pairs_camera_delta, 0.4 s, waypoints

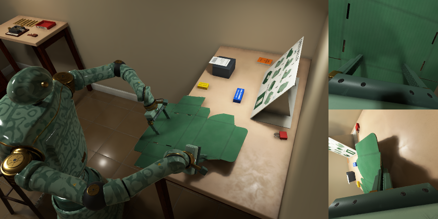R 169 205 1061, 63 8 77, -15 99 3, 4. L -6 80 1319, 45 75 48, -47 66 -59, 110. Base. Camera 983, -12 -71 -69

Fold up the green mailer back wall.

R: position x=+0 y=-7 z=+2 rotation rx=-1.2 ry=-0.3 rz=-2.2 grip=-1 | L: position x=+16 y=-12 z=-22 rotation rx=-2.8 ry=+4.5 rz=-4.1 | base forward=+0 left=+0 turn_left=+0.0
